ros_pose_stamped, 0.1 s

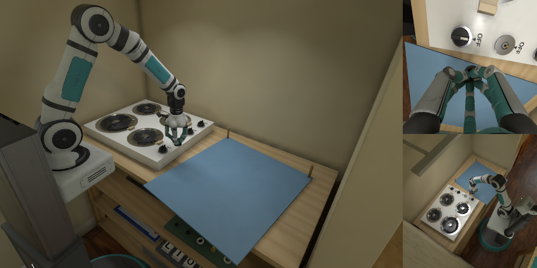R 507 -137 137, -1 -1 -100, 68 -73 0, 7, tips 0 -12 145, 14 -7 144, 7 12 144, -5 7 145, -16 -5 145. Base. Camera -275 -738 761, 74 44 -51, 52 -85 2
pose: {position: {x: 0.5069, y: -0.1368, z: 0.1372}, orientation: {x: 0.931, y: 0.366, z: -0.005, w: 0.002}}
gripper: {position: 0.0075}
thumb: {thumb_x: 0.0000, thumb_y: -0.0122, thumb_z: 0.1446}
index: {index_x: 0.0142, index_y: -0.0066, index_z: 0.1444}
middle: {middle_x: 0.0066, middle_y: 0.0125, middle_z: 0.1441}
ring: {ring_x: -0.0050, ring_y: 0.0074, ring_z: 0.1449}
little: {little_x: -0.0163, little_y: -0.0051, little_z: 0.1449}
base: {forward: 0.0000, left: 0.0000, turn_left: 0.000}

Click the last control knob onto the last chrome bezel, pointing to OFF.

pose: {position: {x: 0.5399, y: -0.1070, z: 0.1453}, orientation: {x: 0.966, y: 0.258, z: -0.001, w: -0.001}}
gripper: {position: 0.0000}
thumb: {thumb_x: -0.0010, thumb_y: 0.0004, thumb_z: 0.1373}
index: {index_x: 0.0031, index_y: 0.0082, index_z: 0.1353}
middle: {middle_x: 0.0016, middle_y: -0.0026, middle_z: 0.1351}
ring: {ring_x: 0.0011, ring_y: -0.0126, ring_z: 0.1309}
little: {little_x: 0.0025, little_y: -0.0002, little_z: 0.1331}
